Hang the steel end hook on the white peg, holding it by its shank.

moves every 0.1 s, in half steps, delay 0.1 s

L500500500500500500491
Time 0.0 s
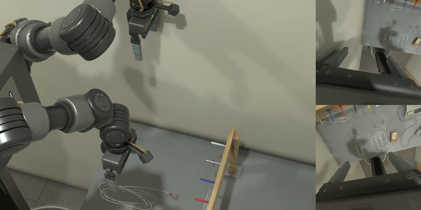C554 R459805420500600500465500406110e411703385 L475781510500600500464500407110e446711455

L503510493498498498500e498498502
L508528485493496497481e497494505
L516556473487496492500e500490510
L525584466482494487490e505488519
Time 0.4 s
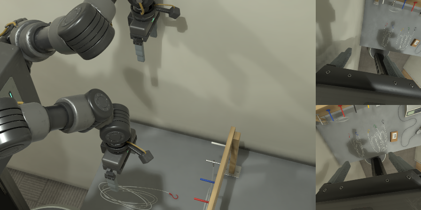C554 R459805420500600500465500406110e411703385 L476785508501600497466498406091e446711455

L533602463483494482500e512492524
L537608466484496478491e523498531
L540608470488498476500e537518527
L542606471492498473491e551548516
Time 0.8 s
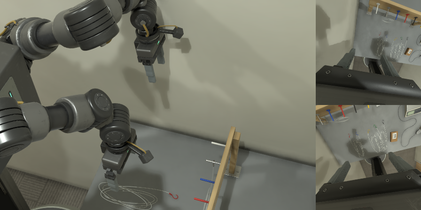C554 R459805420500600500465500406110e411703385 L483805501514598485468490406073e449709460

L544608473494500473500e561574505
L547608476495500468491e565588502
L548608480497500466500e563598504
L550608482498502464490e559610503
